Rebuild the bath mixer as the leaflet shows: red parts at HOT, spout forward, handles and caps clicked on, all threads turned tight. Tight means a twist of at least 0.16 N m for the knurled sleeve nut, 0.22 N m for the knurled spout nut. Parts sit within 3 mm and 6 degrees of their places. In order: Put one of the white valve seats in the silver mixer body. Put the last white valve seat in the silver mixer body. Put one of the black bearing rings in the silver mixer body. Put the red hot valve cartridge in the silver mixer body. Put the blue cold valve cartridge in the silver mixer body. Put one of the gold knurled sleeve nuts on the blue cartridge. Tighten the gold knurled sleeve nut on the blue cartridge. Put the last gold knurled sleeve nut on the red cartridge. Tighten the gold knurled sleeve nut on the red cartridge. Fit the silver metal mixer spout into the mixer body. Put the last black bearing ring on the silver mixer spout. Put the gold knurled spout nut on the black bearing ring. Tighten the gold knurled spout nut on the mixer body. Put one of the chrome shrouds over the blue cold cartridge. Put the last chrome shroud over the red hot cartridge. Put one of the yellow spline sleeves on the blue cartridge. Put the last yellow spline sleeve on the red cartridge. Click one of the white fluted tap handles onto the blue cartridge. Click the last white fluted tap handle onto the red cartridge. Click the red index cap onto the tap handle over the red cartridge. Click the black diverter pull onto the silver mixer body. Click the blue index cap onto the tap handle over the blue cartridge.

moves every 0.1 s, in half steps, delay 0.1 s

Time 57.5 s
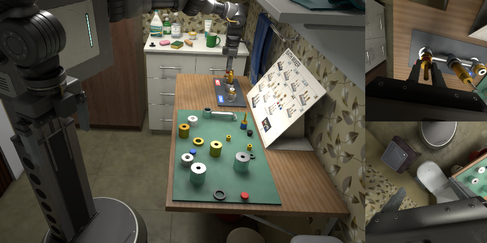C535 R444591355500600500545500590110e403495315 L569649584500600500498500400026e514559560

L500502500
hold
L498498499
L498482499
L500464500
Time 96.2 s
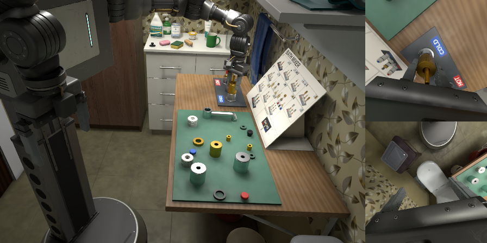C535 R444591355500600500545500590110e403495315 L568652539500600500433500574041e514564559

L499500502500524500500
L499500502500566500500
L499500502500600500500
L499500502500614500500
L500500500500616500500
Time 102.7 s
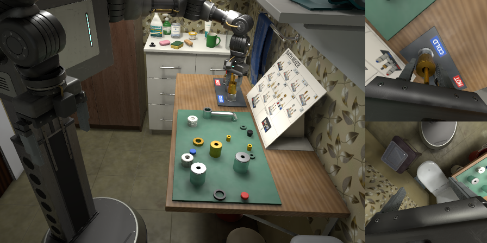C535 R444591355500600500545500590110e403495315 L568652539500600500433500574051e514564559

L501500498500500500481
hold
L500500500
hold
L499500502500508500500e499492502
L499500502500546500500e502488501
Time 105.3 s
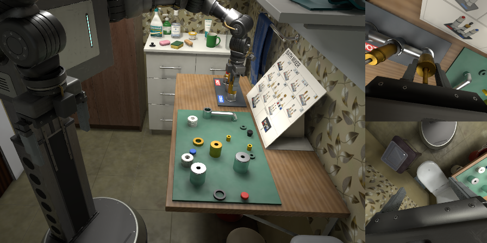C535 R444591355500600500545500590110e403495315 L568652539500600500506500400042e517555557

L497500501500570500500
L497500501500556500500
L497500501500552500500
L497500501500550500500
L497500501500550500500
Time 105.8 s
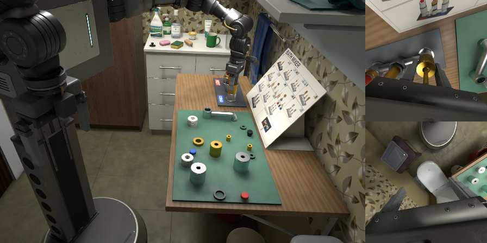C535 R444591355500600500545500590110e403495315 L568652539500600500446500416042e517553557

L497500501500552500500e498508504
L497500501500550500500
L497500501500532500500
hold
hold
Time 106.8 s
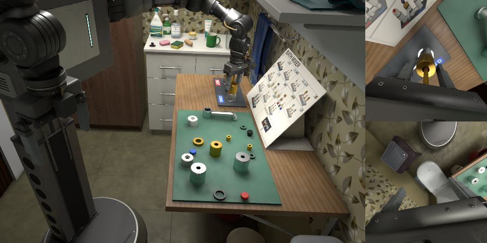C535 R444591355500600500545500590110e403495315 L567652539500600500417500444054e517554557

L502490501
L502476501
L500462496
L499454488
L500454473500496500500
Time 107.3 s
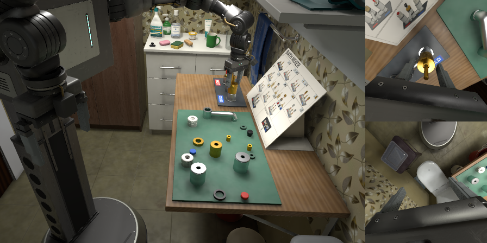C535 R444591355500600500545500590110e403495315 L568647538500600500417500444054e516552558

L503460450500490500500
L502472425500480500500
L499488405500464500500
L493502394499454502500
L486512390499450502500
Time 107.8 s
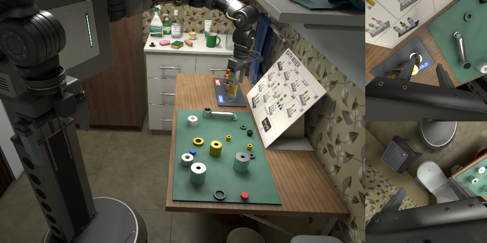C535 R444591355500600500545500590110e403495315 L568640522500600500429500430054e519549554

L481518392500450500503e530506446
L476522392500448500500
L474524393500448500500
L469526393500448500500
L468526394500448500500
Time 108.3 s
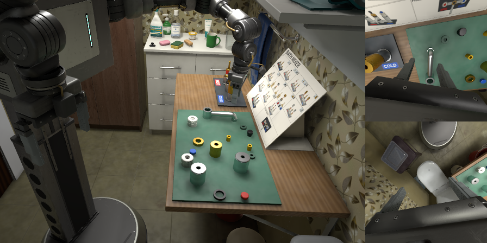C535 R444591355500600500545500590110e403495315 L563645496500600500465500406057e526552540

L466526395498448499500
L463524396498448499500
L460522397500448500500
L459518396500448500500
L459516396500448500500e512516414
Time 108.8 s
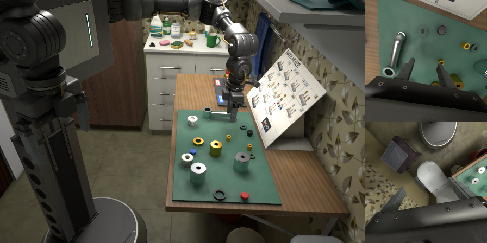C535 R444591355500600500545500590110e403495315 L554651470500600500509500400057e532559523

L459512396498450499500e509500415
L457508400500450500500e506498409
L457502409500454500500e501506418
L459496421499460502500e499496428
L464500443500468500500e497492449
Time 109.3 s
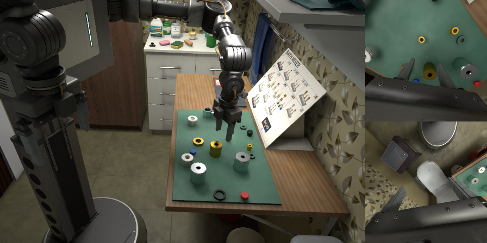C535 R444591355500600500545500590110e403495315 L544653445500600500548500412057e534561501

L470498458500476500500e497492462
L477498475500484500500
L487498487
L494498495500496500500
hold
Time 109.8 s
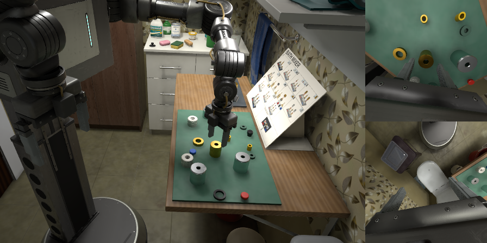C535 R444591355500600500545500590110e403495315 L538653437500600501561500421057e533560492

L500500500
hold
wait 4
L500514500
L499530502
L499542502
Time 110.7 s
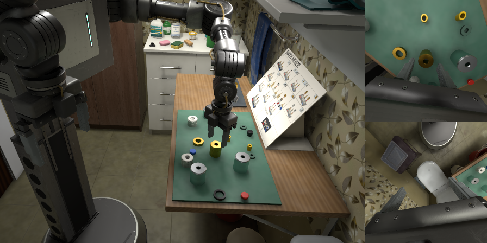C535 R444591355500600500545500590110e403495315 L538654437500600500562500421057e533560492

L499542502
L500534500
L500522500498500499475
L500510500
hold
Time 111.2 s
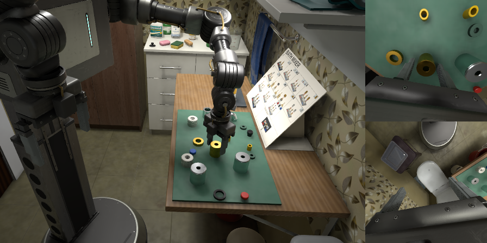C535 R444591355500600500545500590110e403495315 L538663437500600500562500421057e532566491

hold
hold
hold
L500498500
L500486504
L500474513
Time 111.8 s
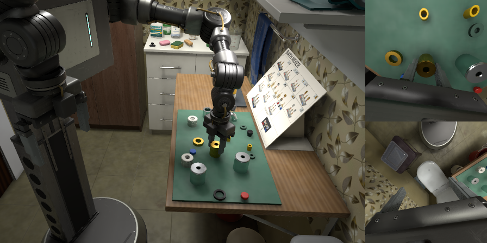C535 R444591355500600500545500590110e403495315 L538663437501600500562500421042e532567491

L502466532
L502464557500498500500
L503468582500486500500
L503472600499474502500e501480595
L503478609501462503500e495478603
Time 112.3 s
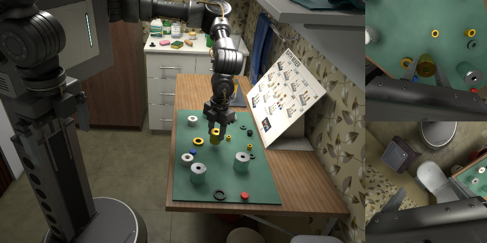C535 R444591355500600500545500590110e403495315 L538655450501600500566499425042e534562503

L504480612502456501500
L505482615502454501500
L508480612500454500500
L508480612500452500500
L510480613500452500500
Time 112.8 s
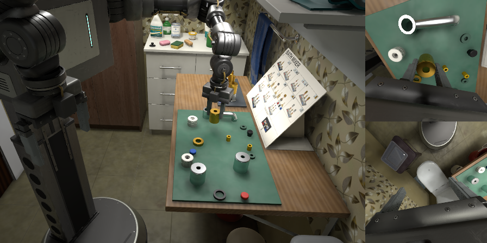C535 R444591355500600500545500590110e403495315 L540651478500600500589500455042e530558530

L510480613500454500500
L513480612500454500500
L514478610500454500500
Re502500501 L516476611500452500500e449484579
L518474610500452500500
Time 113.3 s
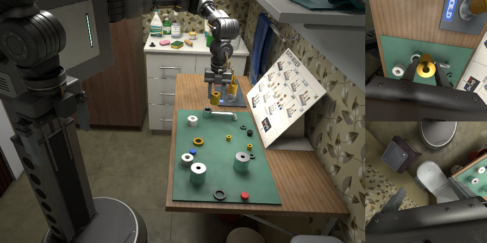C535 R444591355500600500545500590110e403495315 L543646505500600500600500494042e519557554

L521474609502454501500
L522472607502454501500
L525470609500452500500
L526470607500452500500
L529470607501454498500
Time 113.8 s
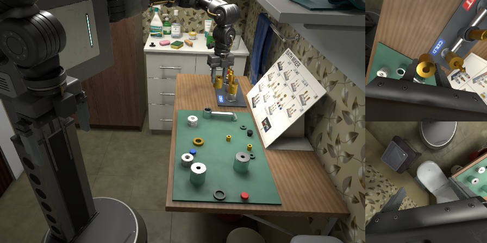C535 R444591355500600500545500590110e403495315 L548639533500600499594500534042e506554570

L532470606503454499500
L535468603503452499500
L538468602502452501500e494484504
Re502498501 L542468600500454500500e504474496
L545468597501454498500e514472485
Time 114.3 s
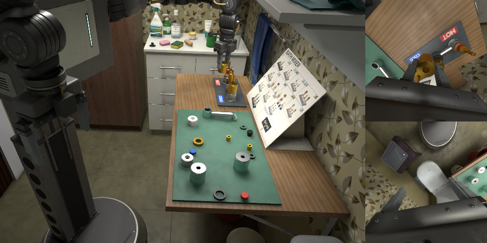C535 R444591355500600500545500590110e403495315 L556632559499600500573501569042e500553575

L545472592503456499500e526478475
L542476584503462499500
L538482571503468499500
L531492554503474499500
L523498539502480501500
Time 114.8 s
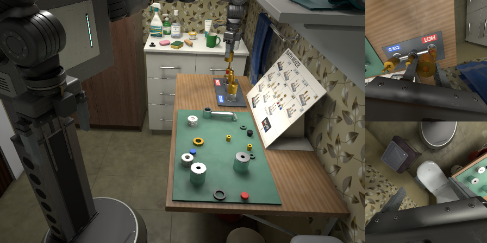C535 R444591355500600500545500590110e403495315 L566627579500600499546501589042e507548568

L515500523
L508498511503496499500
L503498504
hold
hold
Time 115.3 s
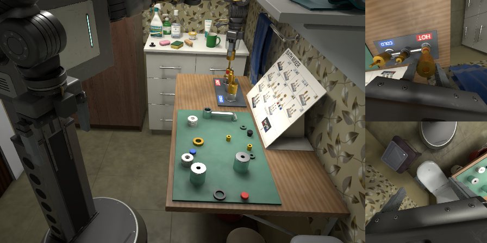C535 R444591355500600500545500590110e403495315 L569627584500600501540499592042e513549562

hold
hold
hold
hold
hold
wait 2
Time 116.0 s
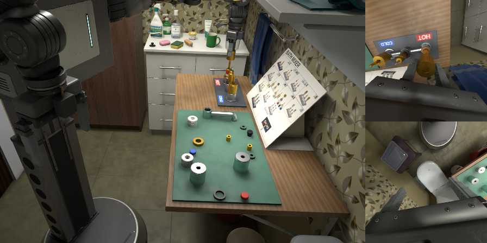C535 R444591355500600500545500590110e403495315 L569627584500600501540499592042e513549562

hold
L498496499
hold
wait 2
L498510499
L498524499
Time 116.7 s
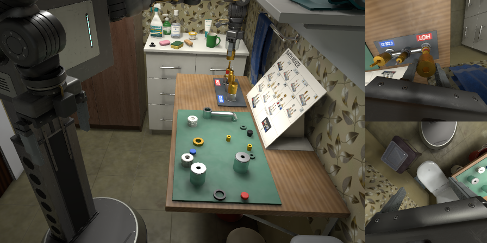C535 R444591355500600500545500590110e403495315 L569627584500600501540499592042e513549562

L498542499
L500552500
L500562500
L500566500
L498560499
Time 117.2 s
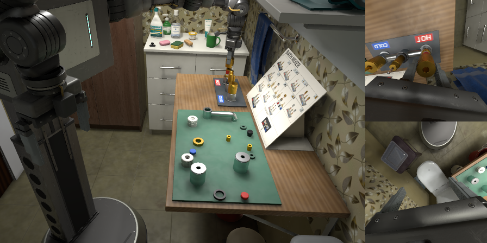C535 R444591355500600500545500590110e403495315 L569640584500600501540500592042e513554562

L498548499
L498534499
L498522499
L500510500
hold
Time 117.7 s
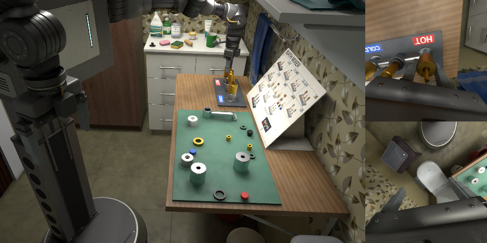C535 R444591355500600500545500590110e403495315 L568650584500600500540500592042e514561560

hold
hold
L500500500500544500500
L500500500500588500500
L500500500500612500500
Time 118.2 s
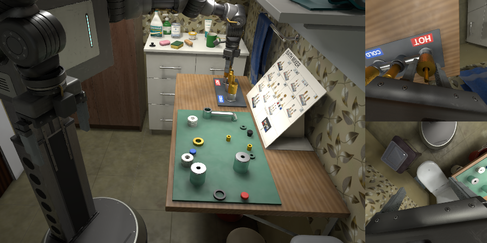C535 R444591355500600500545500590110e403495315 L568650584500600500556500583042e514561560

L500500500500614500500
L499500497500616500500
L499500497500616500500e499500502
L499500497500616500500
L499500497500614500500e499506497
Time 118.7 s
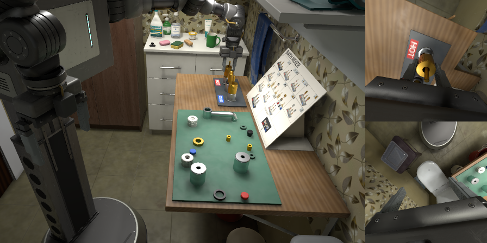C535 R444591355500600500545500590110e403495315 L569650584500600500600500500042e514559561

L499500497500614500500
L498500499500616500500e501504498
L498500499500618500500
L498500499500616500500e501504498
L498500499500616500500
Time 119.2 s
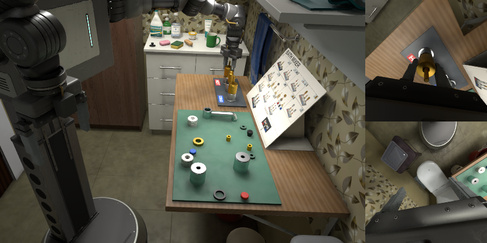C535 R444591355500600500545500590110e403495315 L569650584500600500555500416042e514559560

L498500499500614500500e499504497
L498500499500616500500
L498500499500616500500e501502498
L498500499500616500500
L498500499500614500500e500502500
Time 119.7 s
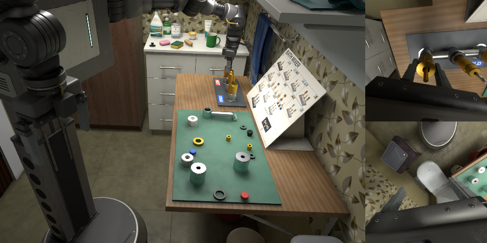C535 R444591355500600500545500590110e403495315 L569650584500600500460500408042e515559560

L498500499500616500500
L498502499500608500510
L498502499500572500500
L498502499500530500500
hold
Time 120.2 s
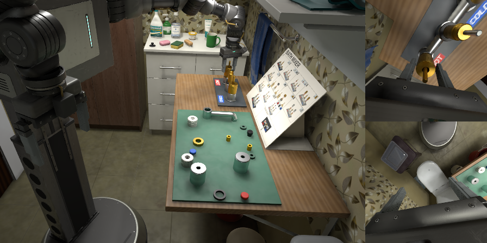C535 R444591355500600500545500590110e403495315 L568650583499600500406499465052e515558560

L501500503500492500500
L502500501500456500500
L500498500500414500500
L499498497500388500500
L499500502500382500500
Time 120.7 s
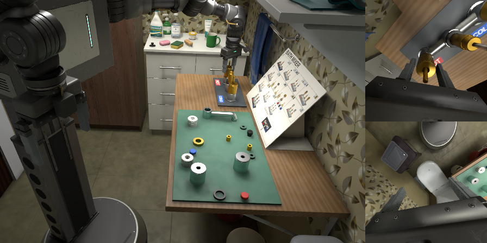C535 R444591355500600500545500590110e403495315 L569650584499600500425499433052e515559559

L500500500500384500500
L500500500500384500500
L500500500500384500500
L500500500500382500500
L498500499500382500500e500506500
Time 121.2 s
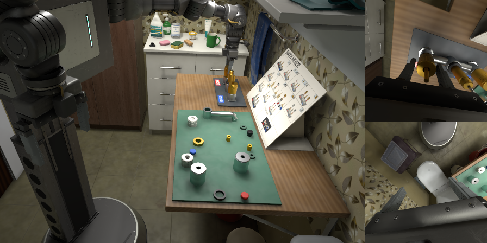C535 R444591355500600500545500590110e403495315 L568651584500600499515499401052e515563558

L498500499502382501500e499498502
L500498500502384501500
L501500498500384500500e501502498
L500500500500384500500e498500499
L499500502500384500500
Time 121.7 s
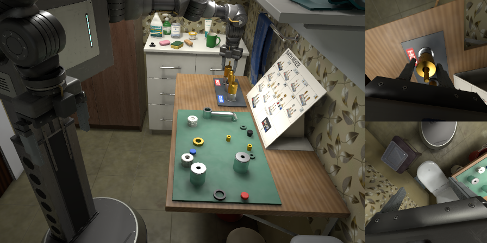C535 R444591355500600500545500590110e403495315 L569651584500600500592500460052e516564558

L500498500500384500500e498498499
L498500499500384500500
L498500499500384500500e499500502
L498500499500382500500e500500500
L500500500500382500500e499496502
